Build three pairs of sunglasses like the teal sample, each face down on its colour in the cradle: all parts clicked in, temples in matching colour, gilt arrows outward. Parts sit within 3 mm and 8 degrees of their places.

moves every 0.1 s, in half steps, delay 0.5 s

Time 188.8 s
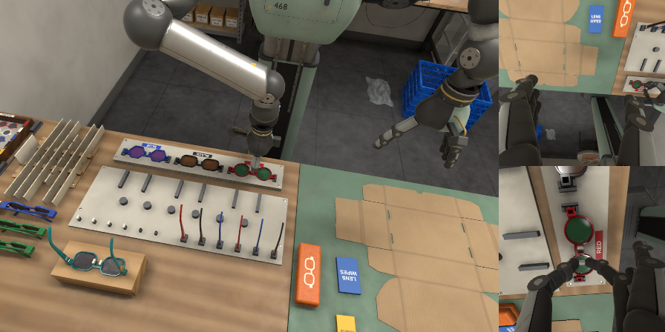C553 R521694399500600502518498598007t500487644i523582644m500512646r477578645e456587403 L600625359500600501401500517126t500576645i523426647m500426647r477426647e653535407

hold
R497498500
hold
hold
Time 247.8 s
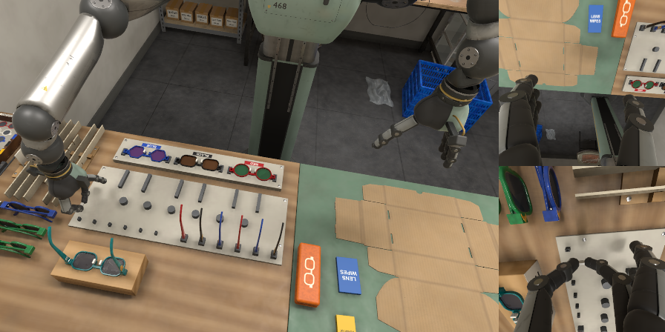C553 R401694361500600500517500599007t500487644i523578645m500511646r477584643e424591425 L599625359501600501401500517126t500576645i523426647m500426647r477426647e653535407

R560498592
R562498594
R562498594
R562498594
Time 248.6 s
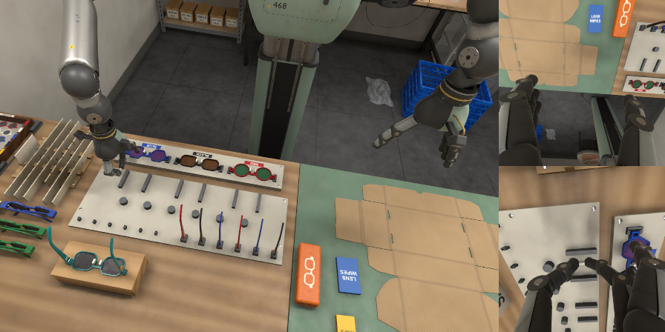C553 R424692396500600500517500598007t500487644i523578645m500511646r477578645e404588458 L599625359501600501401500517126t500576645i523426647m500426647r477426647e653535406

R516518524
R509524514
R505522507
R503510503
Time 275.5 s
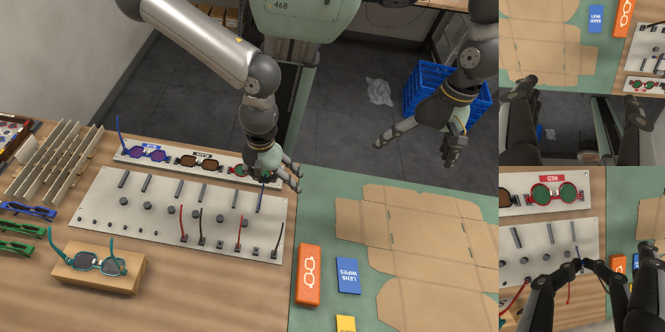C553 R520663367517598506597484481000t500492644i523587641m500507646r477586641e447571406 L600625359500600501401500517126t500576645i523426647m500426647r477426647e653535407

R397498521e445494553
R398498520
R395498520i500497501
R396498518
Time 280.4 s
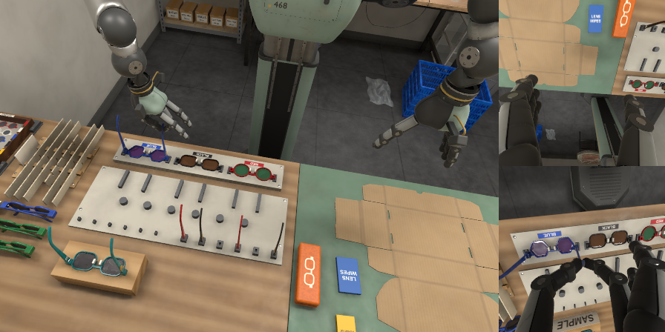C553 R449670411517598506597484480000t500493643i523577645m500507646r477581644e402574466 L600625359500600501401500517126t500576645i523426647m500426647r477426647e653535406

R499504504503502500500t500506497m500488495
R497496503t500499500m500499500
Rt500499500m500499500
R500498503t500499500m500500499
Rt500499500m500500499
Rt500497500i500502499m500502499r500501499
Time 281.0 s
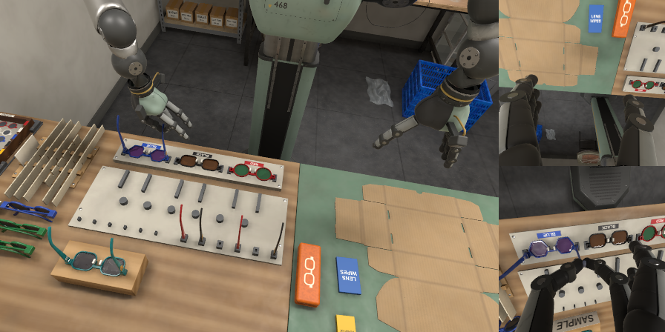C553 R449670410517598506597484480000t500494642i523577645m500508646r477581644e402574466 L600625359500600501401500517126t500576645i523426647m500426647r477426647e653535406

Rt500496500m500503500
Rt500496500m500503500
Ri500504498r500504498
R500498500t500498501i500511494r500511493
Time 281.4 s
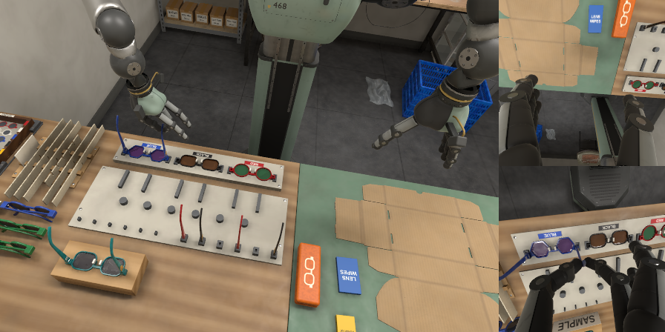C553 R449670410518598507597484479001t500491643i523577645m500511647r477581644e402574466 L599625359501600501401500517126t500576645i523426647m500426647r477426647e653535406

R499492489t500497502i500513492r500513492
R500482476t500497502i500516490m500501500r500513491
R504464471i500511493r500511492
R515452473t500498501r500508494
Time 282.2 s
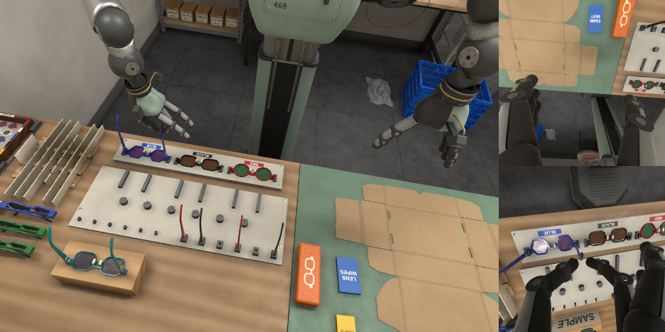C553 R448667407518598507597484479012t500485644i523594635m500514646r477595635e403572463 L599625359501600501401500517126t500576645i523426647m500426647r477426647e653535406

R578498435r500503497
R577498437
R578498435
R579498434e567494420
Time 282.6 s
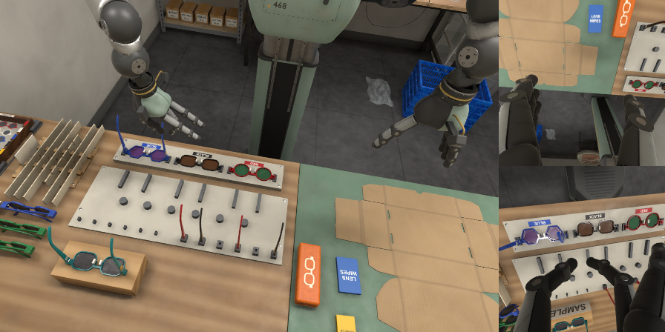C553 R461661394517598507597485479013t500484645i523602630m500515646r477601631e409567447 L599625359501600501401501517126t500576645i523426647m500426647r477426647e653535407

R579498434
R575498435
R575500435
R576498434
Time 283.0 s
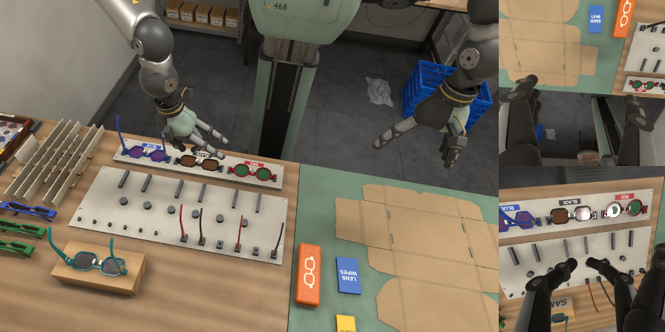C553 R478661379517598507597485479013t500484645i523602629m500515646r477601631e421566429 L599625359501600501401501517126t500576645i523426647m500426647r477426647e653535407

R575496435
R575498438500498500500
R578498435e603502455
R576498434e611502461
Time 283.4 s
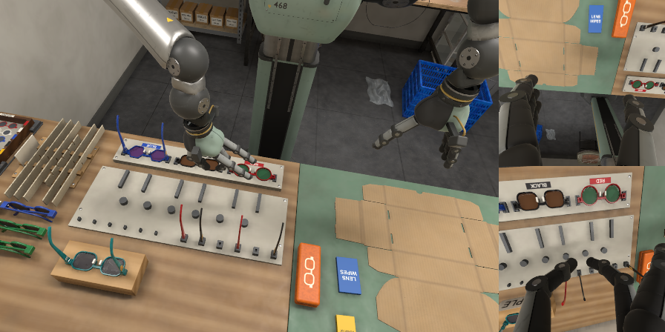C553 R493661366517598507597485479013t500484645i523602629m500515646r477601631e437566413 L599625358501600501401500517126t500576645i523426647m500426647r477426647e653535406

R575496435
R571500440
R562504448
R546510460
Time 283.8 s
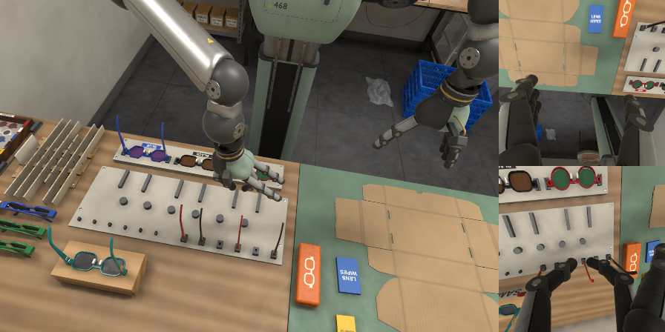C553 R510661352517598508597485480013t500484645i523602629m500515646r477601631e458567402 L599625359501600501401500517126t500576645i523426647m500426647r477426647e653535407

R527520476
R511526491
R501518498
hold
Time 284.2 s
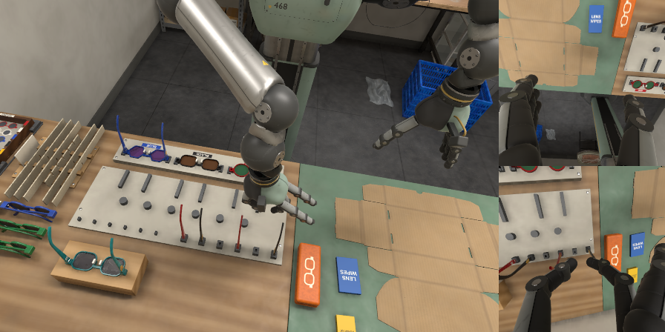C553 R526662337517598508597485481013t500484645i523602629m500515646r477601631e485570397 L600625358501600501401500517126t500576645i523426647m500426647r477426647e653535407

hold
hold
hold
hold
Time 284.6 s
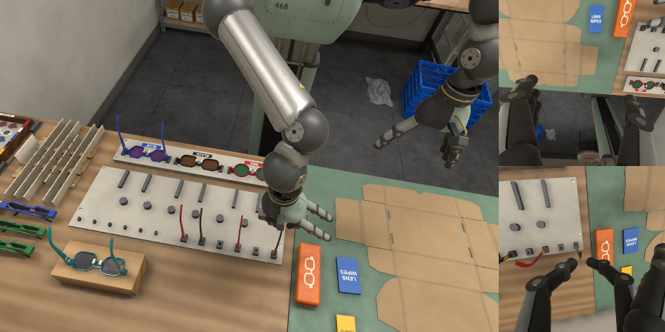C553 R532666332516598508597485481013t500484645i523602629m500515646r477601631e496576397 L600625359500600501401500517126t500576645i523426647m500426647r477426647e653535407

hold
R493498508
R492498509
hold
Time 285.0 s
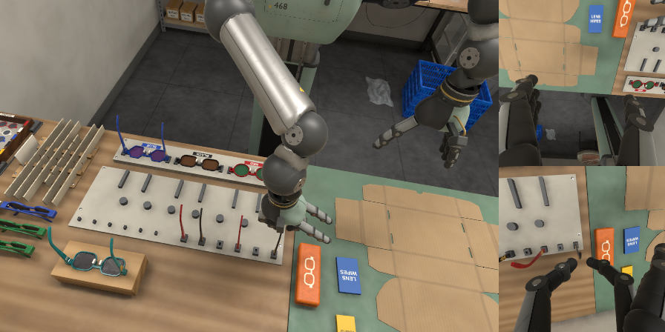C553 R532667332516598508597485481013t500484645i523602629m500515646r477601631e496576397 L600625359500600501401500517126t500576645i523426647m500426647r477426647e653535407

hold
hold
R501506508497500500500
R502514510
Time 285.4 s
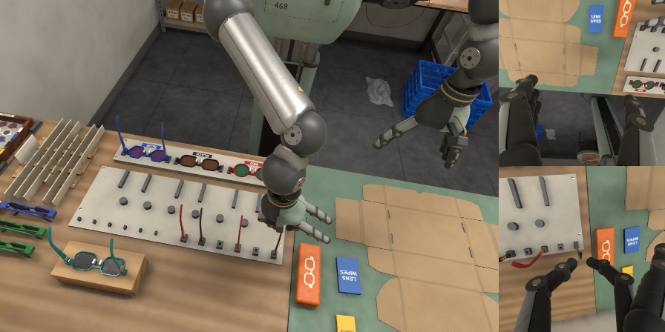C553 R531667332517598508597485481013t500484645i523602629m500515646r477601631e494575397 L600625359500600501401500517126t500576645i523426647m500426647r477426647e653535407

R501518508
R499516507t500502500m500499500r500502498
R498512506t500505500m500496500
hold
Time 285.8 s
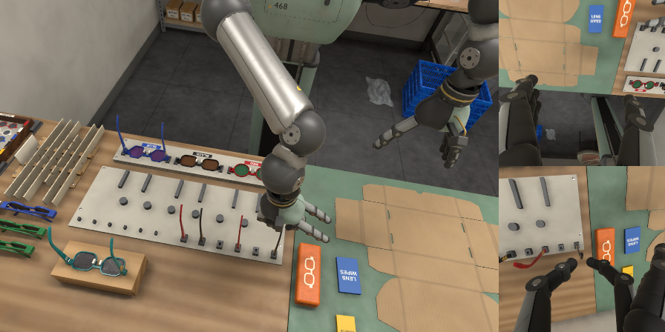C553 R532668333516598506597485481013t500484645i523602629m500515646r477601631e493575396 L600625359500600501401500517126t500576645i523426647m500426647r477426647e653535407

Rt500505500m500496500
Rt500505500m500496500
Rt500505500m500496500
Rt500505500m500496500
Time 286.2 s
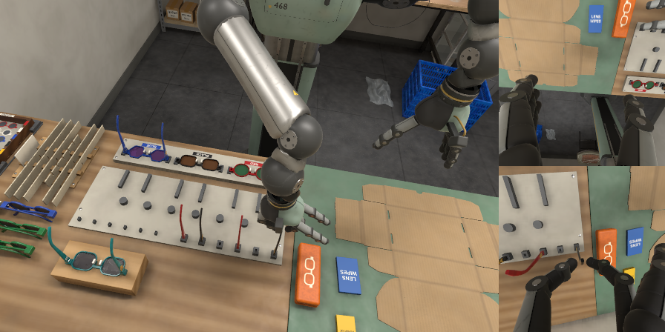C553 R532671333516598506597485481011t500485645i523602629m500514646r477600631e492578396 L600625358500600501401500517126t500576645i523426647m500426647r477426647e653535407

Rt500505498m500492497r500502498
R499496504t500515492i500495504m500476487r500499500
R498480506t500524485i500494505m500464475r500497503
R491464513t500526483i500494505m500462472r500495504
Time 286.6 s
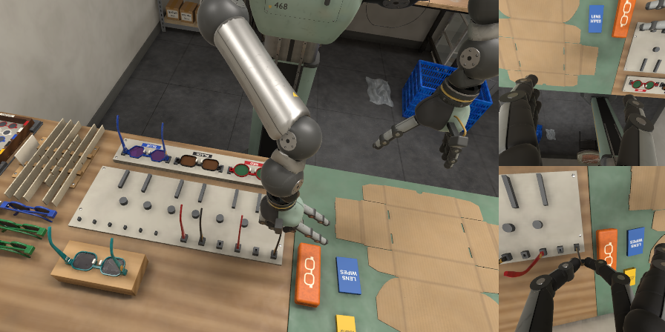C553 R532671333516598506597485481002t500490645i523602629m500510647r477600632e493578396 L600625359500600501401500517126t500576645i523426647m500426647r477426647e653535407

R467464535t500526484i500494505m500461472r500495504
R444472558i500494505r500495504
R428482573i500493505r500495503e372474518
R426492579i500493504e380480528
R425496583i500495503r500497502
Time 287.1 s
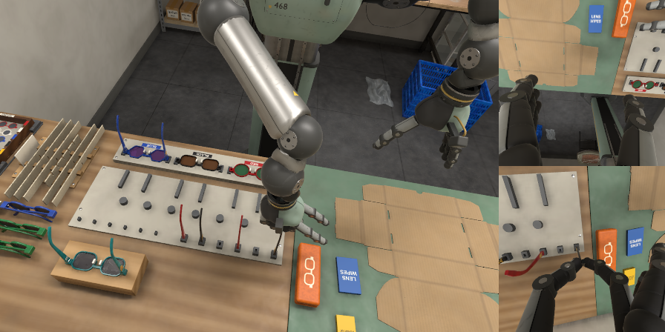C553 R532669333516598506597485481000t500493644i523598633m500508646r477596635e490575396 L600625358500600501401500517126t500576645i523426647m500426647r477426647e653535407

R427498580i500494503r500495503
R425500583i500493504r500494503
R426498581t500525485r500497502
R425498580i500494503r500497502
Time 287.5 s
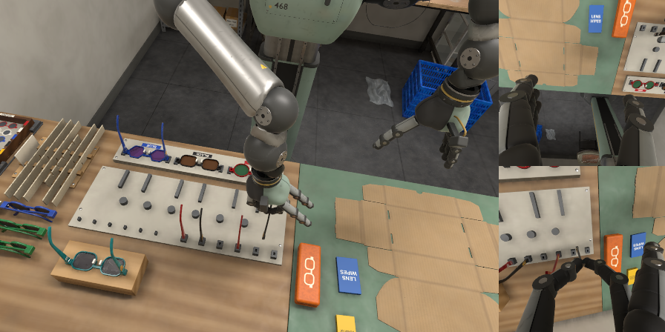C553 R519664345516598506597485480000t500493644i523591638m500508646r477590639e462569401 L599625359500600501401500517126t500576645i523426647m500426647r477426647e653535407

R425498580r500497502e419494562
R423500582r500499500e426494566
R425498580
R425498580i500498501r500500499
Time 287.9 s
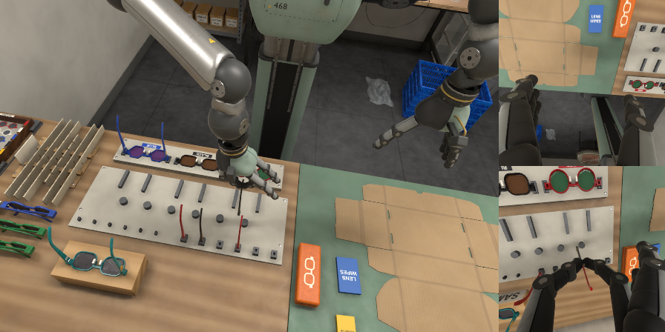C553 R503663363517598506597485480000t500493644i523584643m500508646r477584642e439568411 L600625359500600501401500517126t500576645i523426647m500426647r477426647e653535407

R425498580r500498501
R425498580r500496502
R426498579
R433500574e459506586
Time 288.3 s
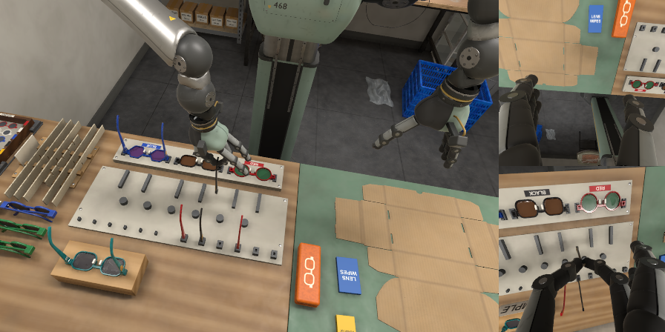C553 R485663382517598506597485480000t500493644i523579645m500508646r477583643e422568427 L599625359500600501401500517126t500576645i523426647m500426647r477426647e653535407

R441500565
R460506542
R478516526
R491512511r500498500
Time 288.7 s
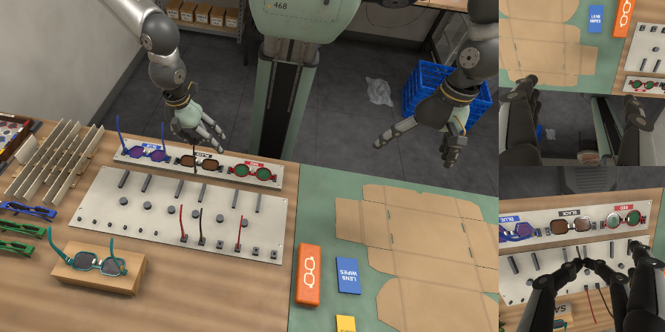C553 R470663397517598506597485480000t500493644i523578645m500508646r477581644e408570447 L599625359500600501401500517126t500576645i523426647m500426647r477426647e653535406

hold
R502500501
hold
hold
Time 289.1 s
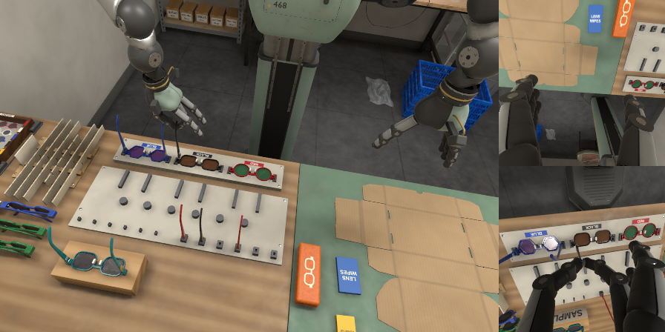C553 R459664409517598506597484481000t500493644i523578645m500508646r477579645e403572461 L599625359501600501401500517126t500576645i523426647m500426647r477426647e653535406

hold
R503498500
R504498498
hold
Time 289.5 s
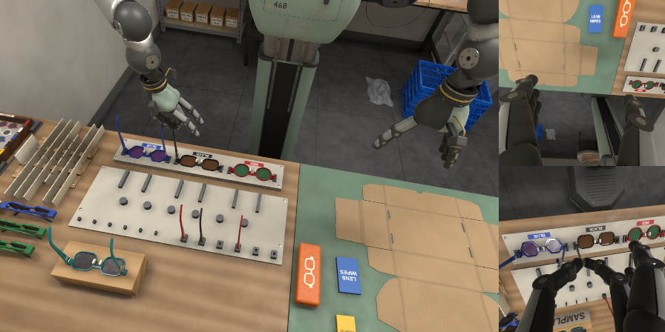C553 R458665409517598506597485480000t500493644i523578645m500508646r477577645e403573461 L599625359501600501401500517126t500576645i523426647m500426647r477426647e653535406

hold
hold
hold
R502498501t500524485m500460471
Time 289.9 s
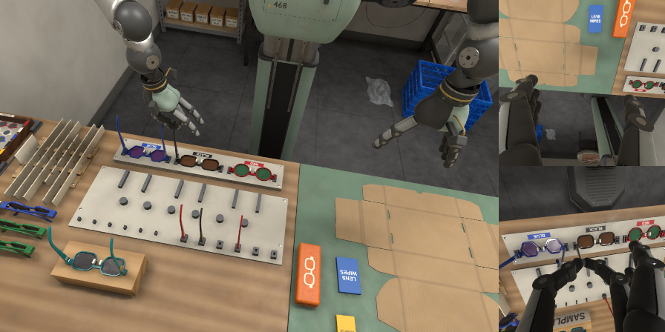C553 R458665409517598506597485480000t500493644i523578645m500508646r477577645e404572460 L599625359501600501401500517126t500576645i523426647m500426647r477426647e653535406

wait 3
R500502503
R500506503
R500508503499500502500
R500508503
R500510503
R500510503
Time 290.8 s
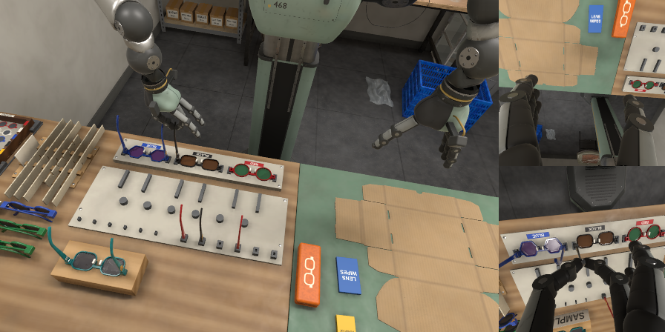C553 R458665409517598506597485480000t500493644i523578645m500508646r477577645e404572460 L599625359501600501401500517126t500576645i523426647m500426647r477426647e653535406

R500506503
hold
hold
R502500501
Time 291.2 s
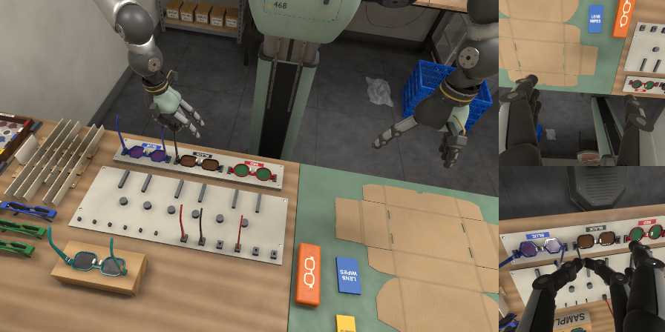C553 R458667409516599506597485480000t500493644i523578645m500508646r477577645e404573460 L599625359501600501401500517126t500576645i523426647m500426647r477426647e653535406

R502504501
R502510501
R500514503
R499518502
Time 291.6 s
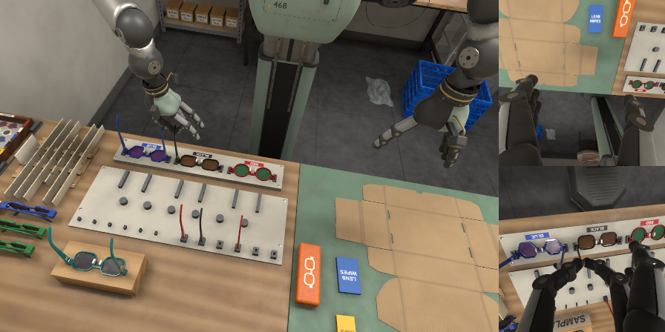C553 R458669409516599506597485481000t500493644i523578645m500508646r477577645e404574460 L599625359501600501401500517126t500576645i523426647m500426647r477426647e653535406

R499516502
Rt500524485m500461473
hold
hold
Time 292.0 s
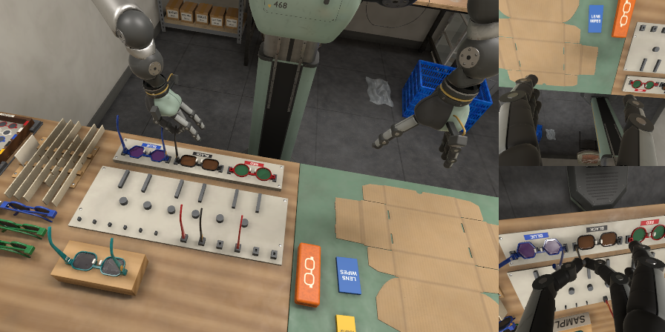C553 R458670409516599506597485481000t500494643i523578645m500508646r477577645e404574460 L599625359500600501401500517126t500576645i523426647m500426647r477426647e653535406

R499504502503502503500t500518490m500468481
R499496502t500506497m500488495
Rt500499500m500499500
R502498501m500500499
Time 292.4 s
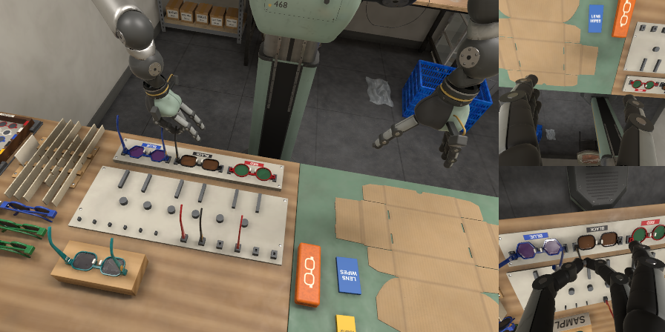C553 R458670409516598505597485481000t500495643i523578645m500509646r477577645e404574459 L599625359501600501401500517126t500576645i523426647m500426647r477426647e653535406

R502498504500500500500t500499500m500500499
Rm500500499
Rt500496500i500503499m500502500r500503499
Rt500493500i500511494m500504500r500511495
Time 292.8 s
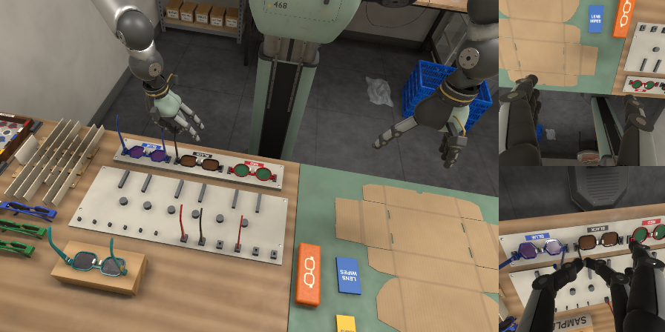C553 R458670409516599507597486480000t500493643i523578645m500510647r477577645e404574459 L599625358501600501401500517126t500576645i523426647m500426647r477426647e653535406

Rt500491501i500516490m500504500r500517491
Rt500494501i500517489m500502500
Ri500513491r500513491
R501498498t500498501i500509493r500510492
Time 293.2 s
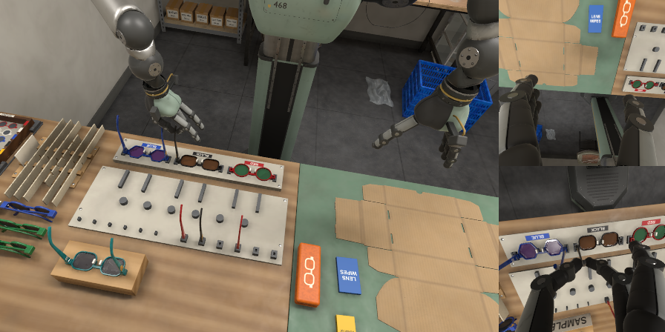C553 R458670409516599507597486480003t500491643i523578645m500512646r477578645e404574459 L599625359501600501401500517126t500576645i523426647m500426647r477426647e653535406

R497494482t500498501i500506495
R493488465r500505496
R492468451i500503498e515478465
R498450442
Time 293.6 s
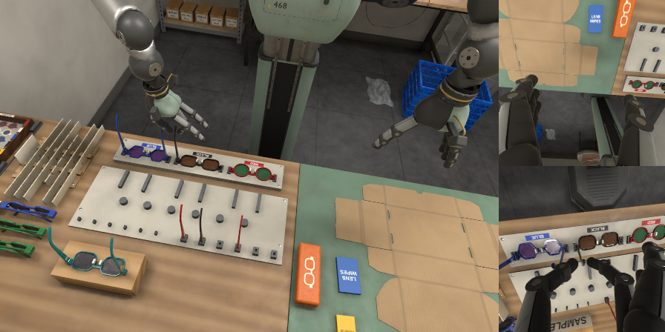C553 R458670409516599507597486480013t500485644i523596635m500515646r477594636e404574459 L599625359501600501401500517126t500576645i523426647m500426647r477426647e653535406

R516460427
R537484413
R547498403
R550504400500498500500e564492402
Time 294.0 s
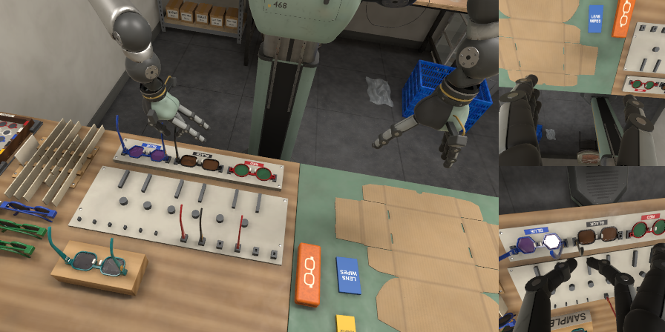C553 R457666402516599507597486480014t500483645i523602630m500515646r477603629e406572454 L599625359501600501401500517126t500576645i523426647m500426647r477426647e653535406

R546504402e568494410
R545504406e572500417
R547504403e584504416
R546504405
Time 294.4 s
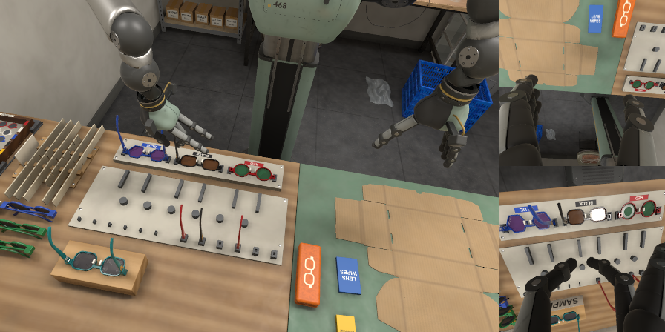C553 R465662380516598507597486480014t500483645i523603629m500515646r477603629e414568438 L599625359501600501401501517126t500576645i523426647m500426647r477426647e653535406

R545504406
R540506415
R528510437498500499500
R516518466
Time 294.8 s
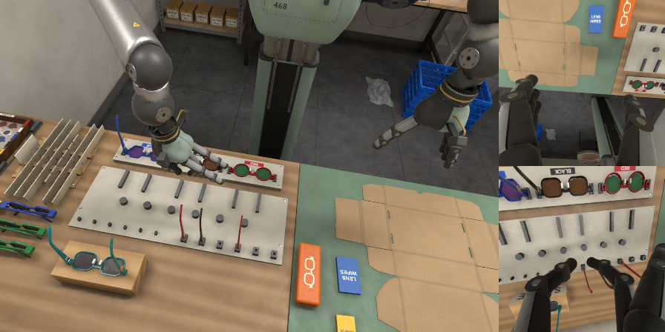C553 R473663361516598508597486481014t500483645i523603629m500515646r477603629e430567419 L599625359501600501401500517126t500576645i523426647m500426647r477426647e653535407

R505512488
hold
R497498503
hold
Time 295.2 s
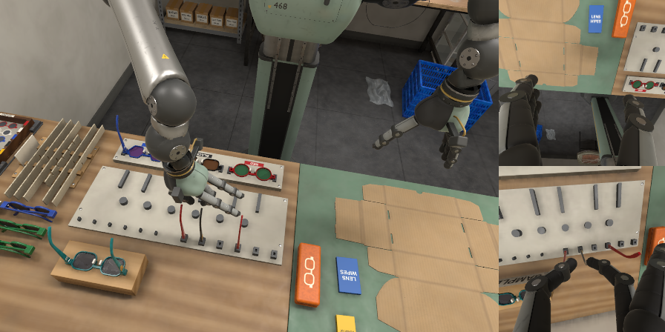C553 R482665343516598508597486481014t500483645i523603629m500515646r477603629e449570406 L600625358501600501401500517126t500576645i523426647m500426647r477426647e653535407

hold
hold
hold
hold
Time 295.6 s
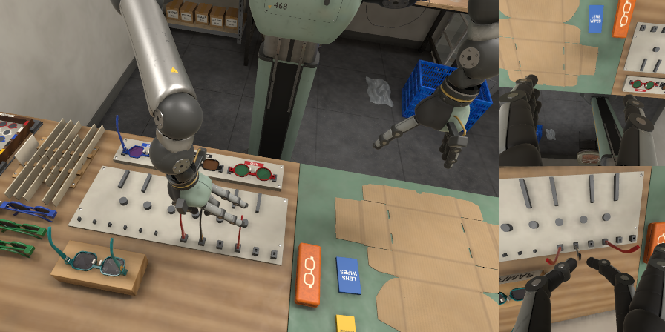C553 R483667341516598508597486481014t500483645i523603629m500515646r477603629e452572404 L599625359501600501401500517126t500576645i523426647m500426647r477426647e653535407

hold
hold
R496498505
hold
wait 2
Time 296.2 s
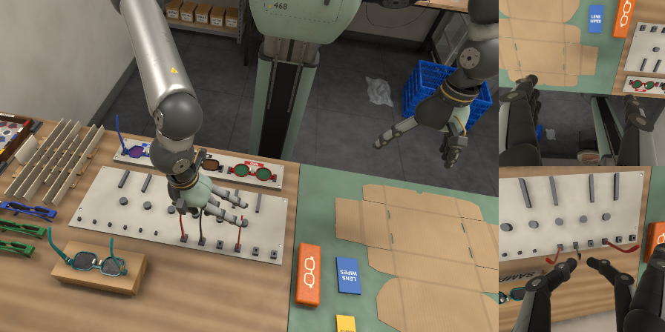C553 R483667341516598507597486481014t500483645i523603629m500515646r477603629e452572404 L599625359501600501401500517126t500576645i523426647m500426647r477426647e653535407

R500506506
R499514507497500500500
R499518507
R500516503498500499500t500502500m500499500
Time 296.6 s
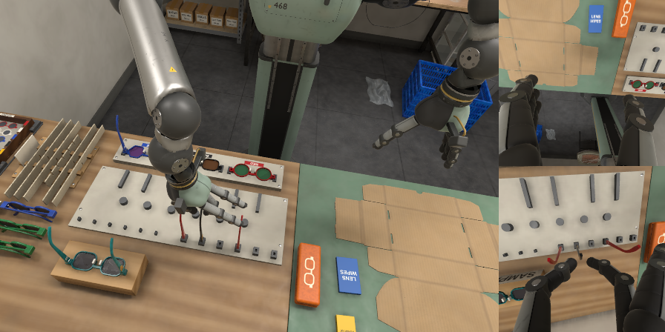C553 R483667341516598507597486481014t500483645i523603629m500515646r477603629e451572404 L599625359501600501401500517126t500576645i523426647m500426647r477426647e653535407

R499510502t500505500m500496500
R499504502
R500500503t500505500m500496500
Rt500505500m500496500
R499498504t500505500m500496500
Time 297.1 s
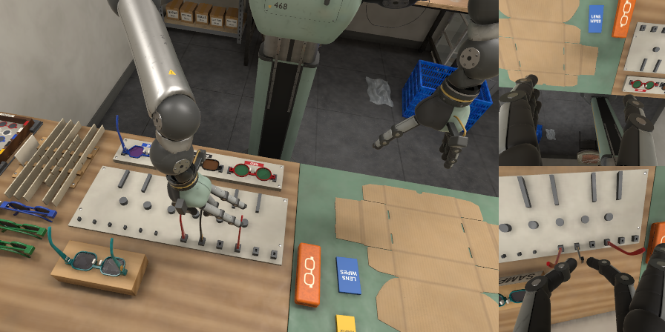C553 R483670341516598506597485481014t500483645i523603629m500515646r477603629e450574405 L599625359501600501401500517126t500576645i523426647m500426647r477426647e653535407

Rt500505500m500496500
Rt500504498m500493497
Rt500514493i500497502m500477488r500497502
Rt500523486i500494505m500465476r500494505
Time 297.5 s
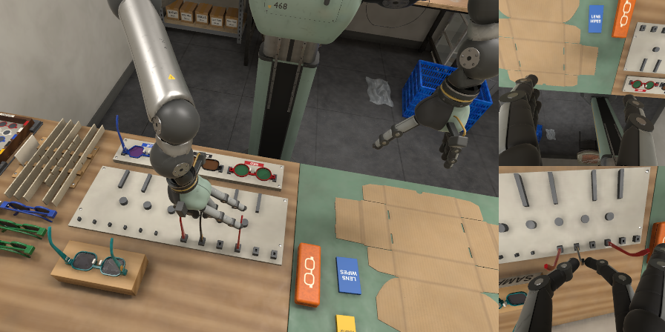C553 R483671341516598506597485481005t500488645i523603629m500511646r477603629e450574405 L600625359501600501401500517126t500576645i523426647m500426647r477426647e653535407

R500496503t500526483i500494505m500462472r500494505
R499482504t500526484i500494505m500462473r500494505
R501466511i500494505m500462473r500494505
R504462538i500493505r500493505
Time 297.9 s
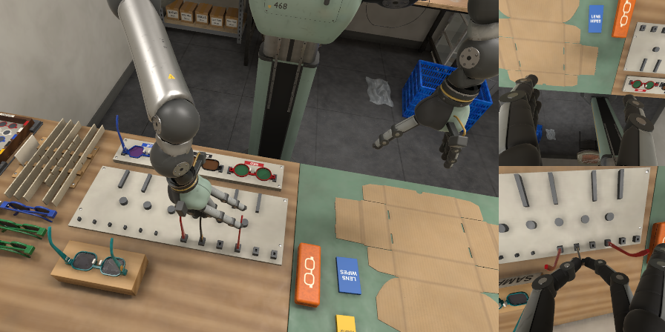C553 R483671341516598506597485481000t500491645i523602630m500508646r477602630e450574405 L599625359501600501401500517126t500576645i523426647m500426647r477426647e653535407

R509468569i500493505r500493505e448474532
R512480590
R512492598i500496503r500496503
R515498601
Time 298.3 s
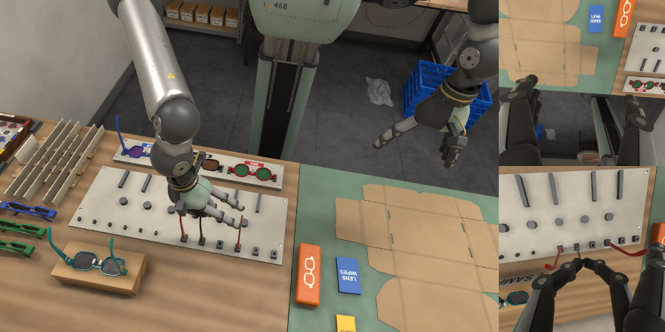C553 R483669341516598506597485481000t500493644i523596635m500508646r477596635e449572406 L599625358501600501401500517126t500576645i523426647m500426647r477426647e653535407

R515498601i500499500r500499500
R515498601i500501499r500501499
R515498601e463502537
R515498601e467498535
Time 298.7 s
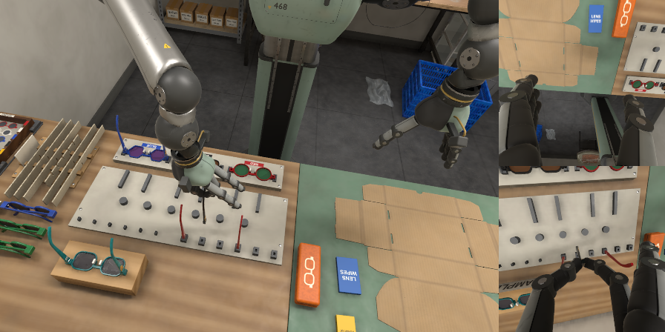C553 R485663356516599506597485481000t500493644i523589640m500508646r477589640e435569415 L600625359500600501401500517126t500576645i523426647m500426647r477426647e653535407

R514498597
R513500588
R512500571
R507508546
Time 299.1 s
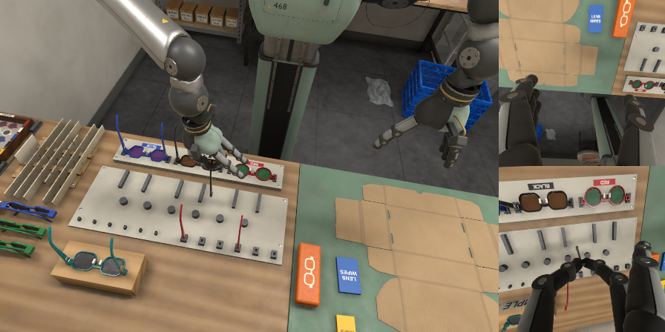C553 R489663381516598506597485481000t500493644i523584643m500508646r477584643e424570424 L599625359501600501401500517126t500576645i523426647m500426647r477426647e653535407

R503516527
R501512514
hold
hold
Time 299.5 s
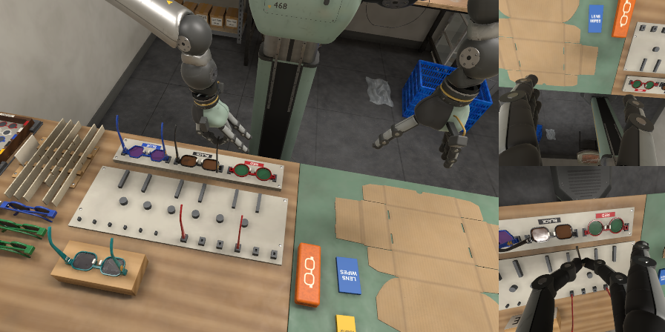C553 R491663400517598506597485481000t500493644i523584643m500508646r477584643e418571431 L599625359501600501401500517126t500576645i523426647m500426647r477426647e653535407

hold
hold
R502500501
R503500500
